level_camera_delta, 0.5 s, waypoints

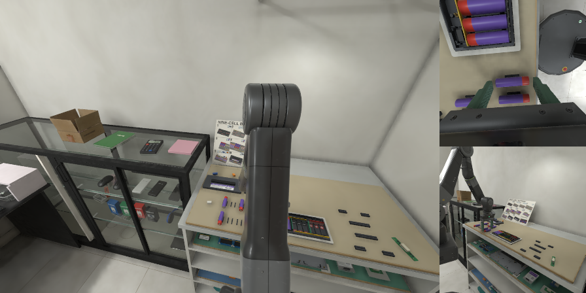R 169 663 489, 0 100 0, -22 0 -98, 77. Base. Camera 1552, 0 50 87, 100 0 0

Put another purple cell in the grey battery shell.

R505484501499498500476 B500500500
